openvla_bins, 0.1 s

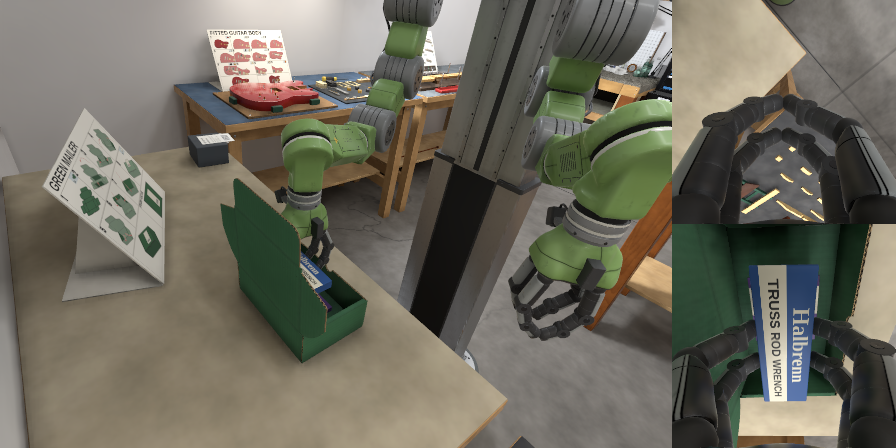R -72 83 751, -10 82 56, 77 -29 56, 42, tips 18 -28 146, 18 30 146, -18 29 146, -18 -29 146. L 277 132 515, -9 83 56, 98 17 -9, 0, tips 19 5 146, 18 -8 146, -18 -9 146, -18 4 146. Base. Camera 611, 9 -83 -56

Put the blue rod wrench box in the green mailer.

127 134 132 128 128 128 55 128 128 128 128 128 128 128 128 128 128 128 128 128 128 128 128 128 128 0 128 128 128 128 128 128 128 128 128 128 128 128 128 128 128
